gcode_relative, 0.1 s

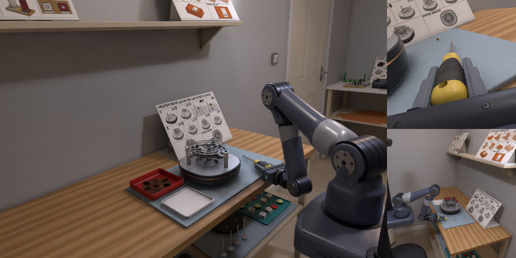R 459 -165 30, 92 -38 -6, -38 -92 0, 32. Base. Camera -108 803 571, 67 -67 -31, -72 -69 -5

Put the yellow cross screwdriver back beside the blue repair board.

G91 G1 X0.0 Y0.0 Z0.0 A0.0 B0.0 C0.0 S0.2
